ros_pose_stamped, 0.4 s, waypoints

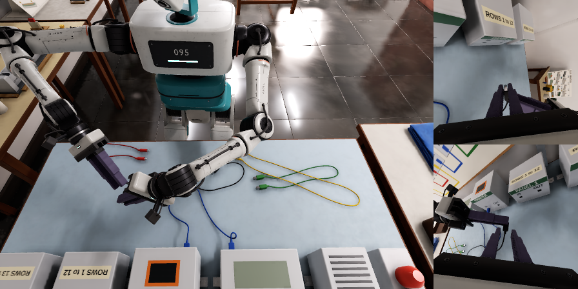R 512 -169 920, 50 55 -67, 0 -77 -64, 30. L 557 -143 900, 0 -77 -64, 0 -64 77, 13. Base. Camera 781 160 1544, -57 -5 -82, -7 100 -1
right_pose: {position: {x: 0.5119, y: -0.1689, z: 0.9203}, orientation: {x: -0.909, y: 0.088, z: -0.242, w: 0.328}}
right_gripper: {position: 0.0298}
left_pose: {position: {x: 0.5566, y: -0.1432, z: 0.9003}, orientation: {x: 0.906, y: 0.000, z: 0.000, w: 0.423}}
left_gripper: {position: 0.0128}
base: {forward: 0.0000, left: 0.0000, turn_left: 0.000}

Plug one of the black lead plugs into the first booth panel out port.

right_pose: {position: {x: 0.5276, y: -0.1510, z: 0.9009}, orientation: {x: -0.907, y: 0.081, z: -0.249, w: 0.332}}
left_pose: {position: {x: 0.5567, y: -0.1429, z: 0.8999}, orientation: {x: 0.907, y: 0.000, z: 0.001, w: 0.422}}
left_gripper: {position: 0.0000}
